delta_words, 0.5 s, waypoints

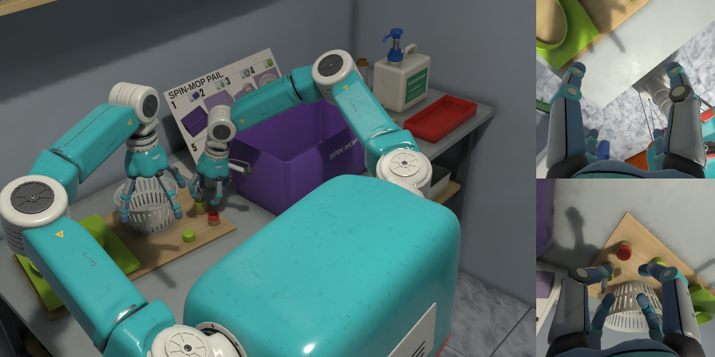R -200 855 1228, -27 96 8, -85 -19 -50, 50, tips 0 -31 123, 32 0 123, 0 32 123, -32 0 123. L -264 672 950, 0 100 0, 66 0 75, 126, tips 0 73 123, 73 0 123, 0 -73 123, -73 0 123. Base. Camera 961, -3 55 83, 100 5 0

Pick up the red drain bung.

R left 5 down 4 away 2 tipaway 0 open 1t500499500i500500500m500500500r500500500 L right 1
